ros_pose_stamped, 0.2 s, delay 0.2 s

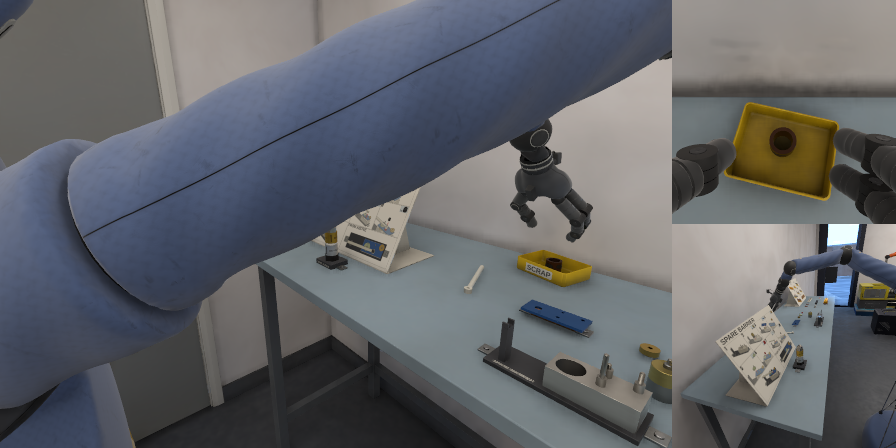R 1049 -313 133, 54 -8 -84, -15 -99 0, 74, tips 0 -49 176, 15 47 178, -15 48 178. Base. Camera 141 -574 389, 63 72 -28, 74 -67 -3
pose: {position: {x: 1.0488, y: -0.3129, z: 0.1326}, orientation: {x: 0.955, y: -0.071, z: 0.286, w: 0.021}}
gripper: {position: 0.0738}
thumb: {thumb_x: 0.0000, thumb_y: -0.0488, thumb_z: 0.1764}
index: {index_x: 0.0152, index_y: 0.0473, index_z: 0.1783}
middle: {middle_x: -0.0152, middle_y: 0.0475, middle_z: 0.1778}
base: {forward: 0.0000, left: 0.0000, turn_left: 0.000}

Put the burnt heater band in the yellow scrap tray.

pose: {position: {x: 1.0040, y: -0.3095, z: 0.1716}, orientation: {x: 0.957, y: -0.070, z: 0.282, w: 0.023}}
gripper: {position: 0.0746}
thumb: {thumb_x: 0.0000, thumb_y: -0.0489, thumb_z: 0.1763}
index: {index_x: 0.0152, index_y: 0.0479, index_z: 0.1783}
middle: {middle_x: -0.0152, middle_y: 0.0479, middle_z: 0.1778}
base: {forward: 0.0001, left: 0.0000, turn_left: 0.000}
